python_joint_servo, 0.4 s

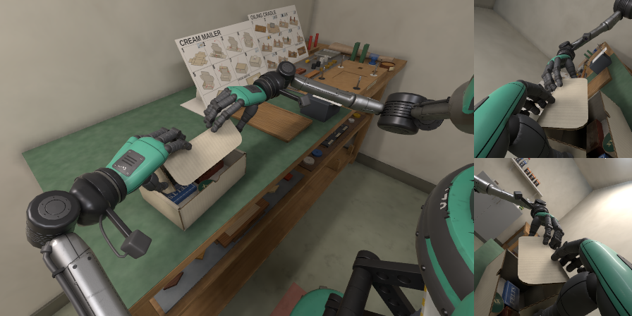R joints 43 41 -31 95 117 -56 -73, 530 -70 156, 26 63 -73, 1 76 65, 82, tips 15 -1 125, 22 96 125, 4 96 125, -12 93 122, -27 92 108. L joints 34 22 -6 94 96 -78 -69, 531 93 157, 26 -62 -74, 1 76 -65, 79, tips 15 -1 125, 22 -95 125, 4 -95 124, -12 -90 122, -27 -90 109. Torso joints 250. Base. Camera 213 290 477, 47 -60 -65, -79 -61 -1
right.servo_j([0.746, 0.723, -0.548, 1.660, 2.037, -0.977, -1.274])
right.gripper.move(0.082)
right.move_thumb(0.015, -0.001, 0.125)
right.move_index(0.022, 0.096, 0.125)
right.move_middle(0.004, 0.096, 0.125)
right.move_ring(-0.012, 0.093, 0.122)
right.move_little(-0.027, 0.092, 0.108)
left.servo_j([0.598, 0.388, -0.113, 1.637, 1.670, -1.359, -1.213])
left.gripper.move(0.079)
left.move_thumb(0.015, -0.001, 0.125)
left.move_index(0.022, -0.095, 0.125)
left.move_middle(0.004, -0.095, 0.124)
left.move_ring(-0.012, -0.090, 0.122)
left.move_little(-0.027, -0.090, 0.109)
torso.move(0.250)
base.move(0.000, 0.000, 0.000)

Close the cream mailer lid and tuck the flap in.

right.servo_j([0.710, 0.777, -0.533, 1.722, 2.038, -0.968, -1.257])
right.gripper.move(0.090)
right.move_thumb(0.015, -0.005, 0.125)
right.move_index(0.021, 0.100, 0.125)
right.move_middle(0.004, 0.101, 0.125)
right.move_ring(-0.012, 0.097, 0.122)
right.move_little(-0.027, 0.095, 0.107)
left.servo_j([0.578, 0.397, -0.102, 1.623, 1.692, -1.389, -1.281])
left.gripper.move(0.093)
left.move_thumb(0.015, 0.007, 0.125)
left.move_index(0.021, -0.100, 0.126)
left.move_middle(0.004, -0.103, 0.125)
left.move_ring(-0.012, -0.101, 0.122)
left.move_little(-0.028, -0.099, 0.105)
